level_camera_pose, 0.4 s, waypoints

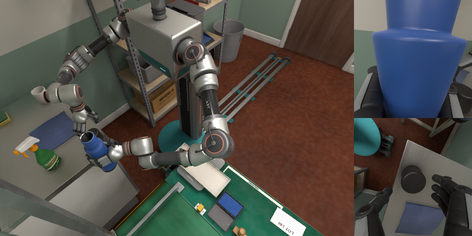R -511 796 586, -5 100 -9, -32 -10 -94, 86, tips 0 -55 145, 23 49 146, 0 49 146, -23 49 146. L -434 741 403, -99 -1 -16, -16 -1 99, 20, tips 0 24 146, 23 -13 139, 0 -14 139, -23 -14 139. Base. Camera 893, -6 78 62, 100 8 0
R372699396495600491468490406086t500500500i500500500m500500500r500500500 L392685351401499484484499599020t500500500i500500500m500500500r500500500 B500500500

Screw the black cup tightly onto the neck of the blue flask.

R372711395500600499464499407072t500507500i500492500m500492500r500492500 L392685351401500484484499599005t500476493i500514494m500514494r500514494
